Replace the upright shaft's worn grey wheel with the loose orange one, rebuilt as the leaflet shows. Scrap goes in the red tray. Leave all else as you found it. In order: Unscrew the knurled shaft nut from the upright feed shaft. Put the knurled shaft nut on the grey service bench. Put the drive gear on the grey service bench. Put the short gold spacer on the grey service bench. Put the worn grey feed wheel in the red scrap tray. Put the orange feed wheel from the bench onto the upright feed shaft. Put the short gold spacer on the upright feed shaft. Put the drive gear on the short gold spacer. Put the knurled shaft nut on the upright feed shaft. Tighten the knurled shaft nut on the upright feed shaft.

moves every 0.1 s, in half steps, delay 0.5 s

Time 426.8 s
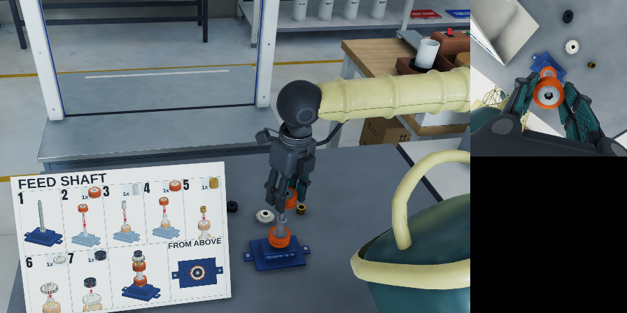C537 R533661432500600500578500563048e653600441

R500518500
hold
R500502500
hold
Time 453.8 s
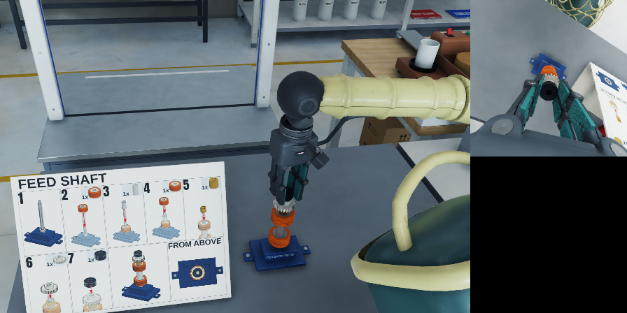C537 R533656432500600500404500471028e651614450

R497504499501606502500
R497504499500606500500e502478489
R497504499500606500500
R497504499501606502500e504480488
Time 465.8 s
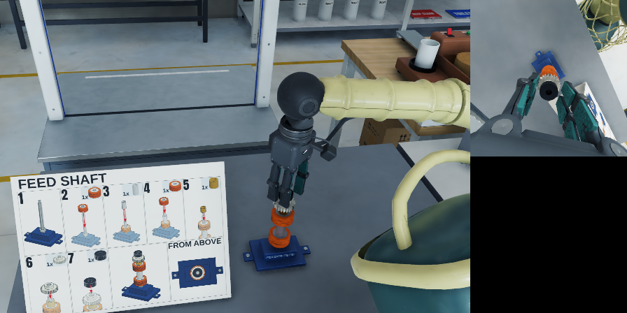C537 R533656432500600500453500412043e650619452

R499500498500522500500
R499498498500556500500e499496498
R500498500500588500500
R500498500500602500500
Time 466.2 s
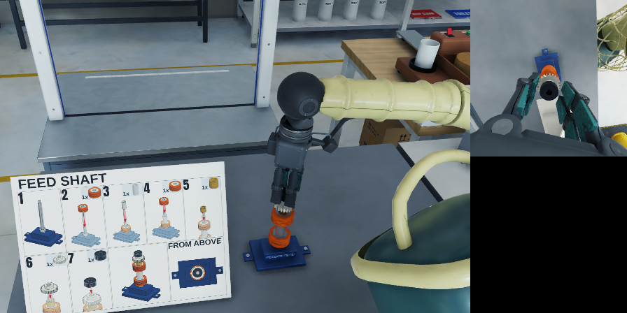C537 R533656432500600500470500405043e650620452

R498498501500604500500e503482491
R498498501500604500500
R498498501500604500500e503482491
R498498501500606500500
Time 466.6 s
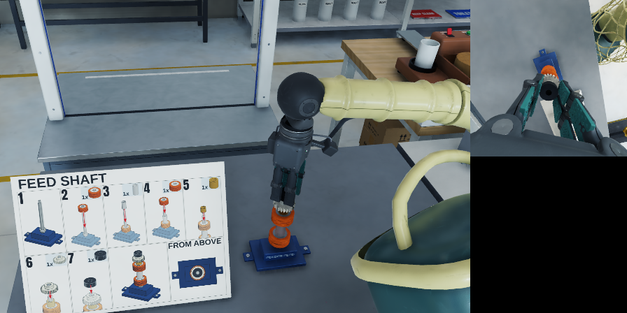C537 R533656432500600500443500418029e650618452

R498498501500604500500e503480491
R498498501500604500500
R497498499500606500500e503482491
R497498499500604500500
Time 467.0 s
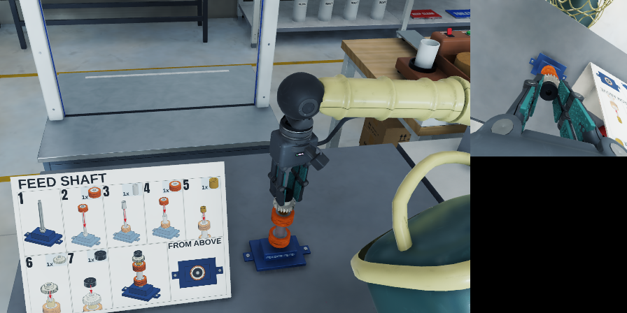C537 R533656432500600500404500472029e651615450

R498498501500604500500
R498498501500606500500e504478488
R498498501500604500500
R497498499500604500500e502478489
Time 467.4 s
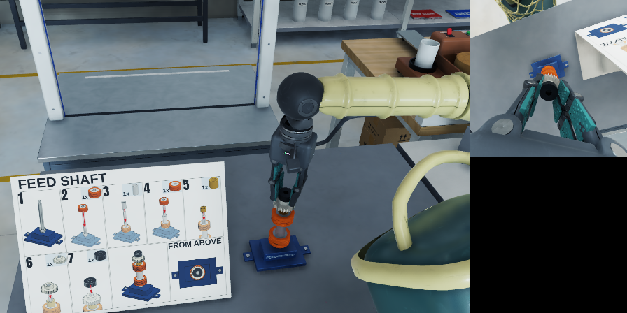C537 R533656432500600500412500548029e652611448

R497498499500604500500
R497498499500604500500
R497498499500606500500e502474484
R498498501501606502500
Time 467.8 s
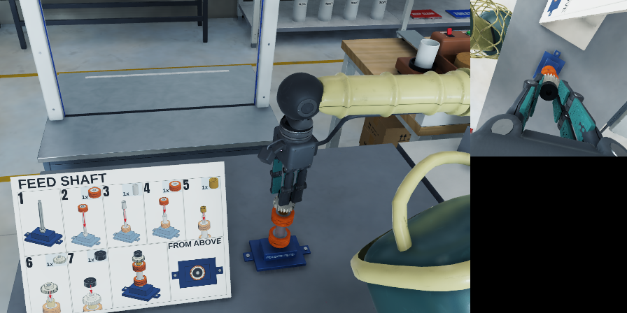C537 R533656432500600500482500598029e652605444

R498498501501604502500e502472482
R497498499500604500500
R497498499500608500500e500468478
R497498499501610502500
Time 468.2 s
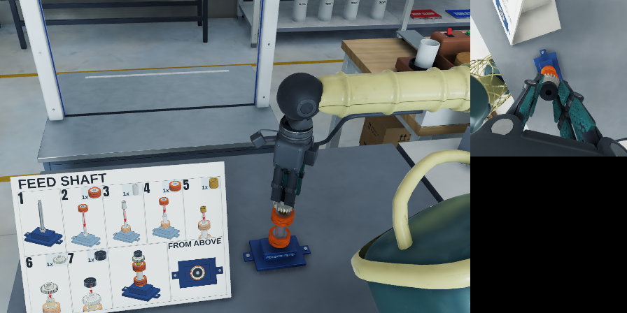C537 R533657432500600500548500588029e653601442

R497498499501608502500e500464474
R497500499500610500500
R497500499500610500500e497458471
R497500499501602502500
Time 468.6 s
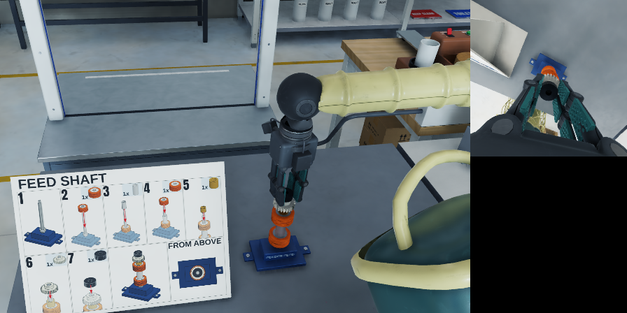C537 R533657432500600500596500527029e653595438

R497498499501564502500
hold
R497498499500504500500
Re501506504
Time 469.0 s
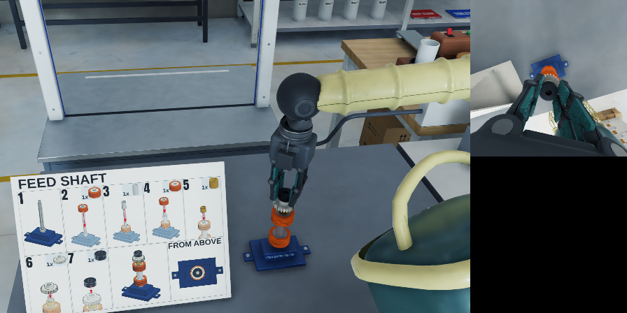C537 R533657432500600500579500439029e652585431

hold
hold
R497498499501490502514
R497498499500476500500
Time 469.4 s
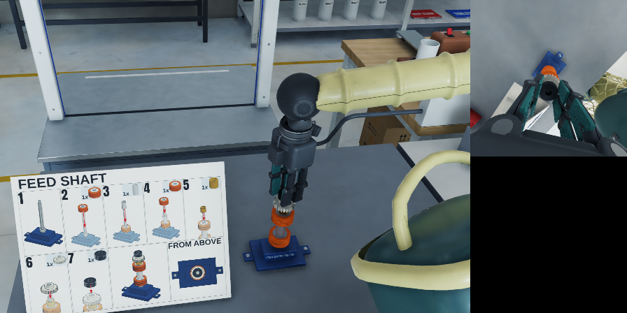C537 R533657432500600500550500414029e652581428

R500500500500442500500e502522518
R500500500500410500500e505538530
R500500500500394500500
R499500498500390500500e503542529
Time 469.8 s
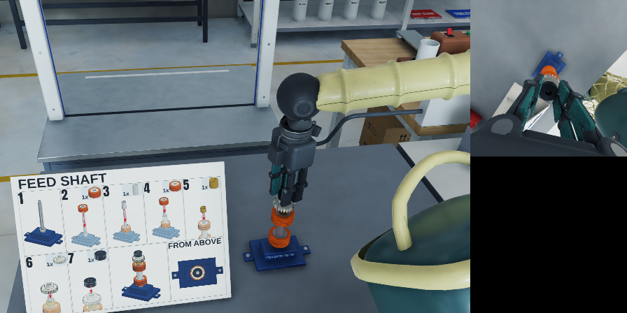C537 R533657432500600500550500413029e652582428

R499500498502388499500
R500500500502390499500e500538526
R500500500500392500500
R500502500500396500500e499532520
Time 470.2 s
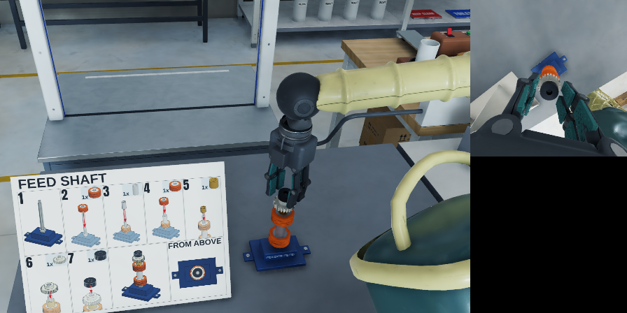C537 R533656432500600500580500440043e653586432

R499500498500396500500
R499500498500396500500e495528518
R499500498502396499500
R500500500502396499500e497528517
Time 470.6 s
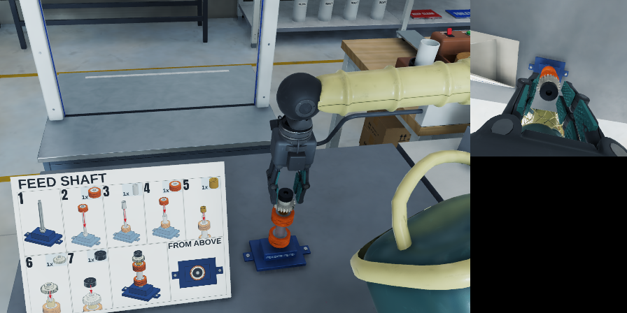C537 R533656432500600500598500519043e653594438

R500498500499396498500
R499500498499396498500
R499500498500396500500e496524515
R499500498500396500500
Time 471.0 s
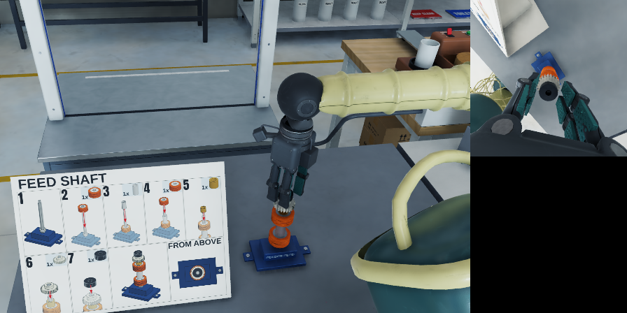C537 R533656432500600500556500583043e653601442

R500500500500396500500
R500500500502396499500e496522512
R499500498502396499500
R499500498500396500500
